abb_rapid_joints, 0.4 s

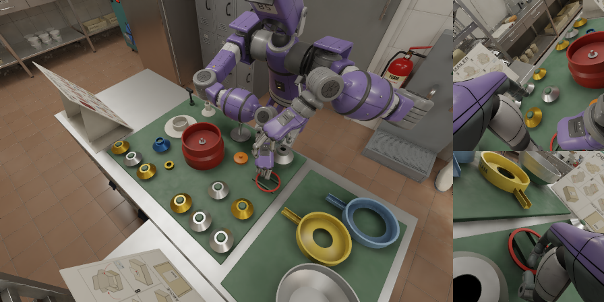R joints 110 -3 -92 94 45 -72 67, 454 213 877, 1 0 -100, 82 57 1, 3, tips 18 33 106, 19 56 107, 6 45 65, -11 42 57. L joints 128 71 -73 118 90 -76 23, 485 237 1080, 1 0 -100, -91 42 -1, 96, tips 15 12 123, 23 -106 124, 6 -106 125, -10 -40 66. Torso joints 377. Base. Camera 892 434 1585, -46 -44 -77, -66 75 -4
T_ROB_R: MoveAbsJ [109.6,-2.6,-92.1,93.8,45.0,-72.5,67.4], vmax, fine, tool0;
T_ROB_R: g_MoveTo 2.8;
T_ROB_R: Set_thumb [17.6,32.6,105.7];
T_ROB_R: Set_index [19.1,56.1,106.8];
T_ROB_R: Set_middle [6.3,44.6,65.0];
T_ROB_R: Set_ring [-10.6,41.9,57.3];
T_ROB_L: MoveAbsJ [128.3,71.4,-72.9,117.5,89.6,-75.8,23.1], vmax, fine, tool0;
T_ROB_L: g_MoveTo 96.0;
T_ROB_L: Set_thumb [15.1,12.3,123.0];
T_ROB_L: Set_index [23.2,-105.6,124.3];
T_ROB_L: Set_middle [5.9,-106.2,125.3];
T_ROB_L: Set_ring [-10.1,-40.1,66.0];
Set_torso [377.5];
Set_base [0.0,0.0,0.0];

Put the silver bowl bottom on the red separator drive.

T_ROB_R: MoveAbsJ [112.4,-1.8,-90.5,96.9,47.1,-76.3,70.2], vmax, fine, tool0;
T_ROB_R: g_MoveTo 12.4;
T_ROB_R: Set_thumb [17.6,28.8,106.3];
T_ROB_R: Set_index [17.0,69.6,107.4];
T_ROB_R: Set_middle [6.3,43.6,73.0];
T_ROB_R: Set_ring [-10.1,40.2,64.7];
T_ROB_L: MoveAbsJ [120.3,74.7,-76.2,121.9,82.5,-67.0,24.4], vmax, fine, tool0;
T_ROB_L: Set_thumb [15.1,12.0,123.1];
T_ROB_L: Set_index [23.1,-105.7,124.2];
T_ROB_L: Set_middle [6.0,-106.2,125.3];
T_ROB_L: Set_ring [-10.1,-40.1,65.9];
Set_base [-0.1,0.0,0.0];
